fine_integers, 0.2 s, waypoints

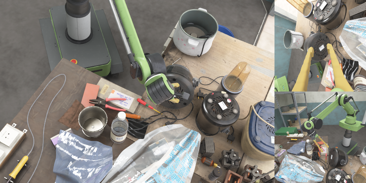R 945 225 260, -29 54 -79, 85 -23 -47, 50. Camera 1504 -280 1429, -45 25 -86, 31 94 12
94507,22521,25996,-20521,-13884,-852,4989

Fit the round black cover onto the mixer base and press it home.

done
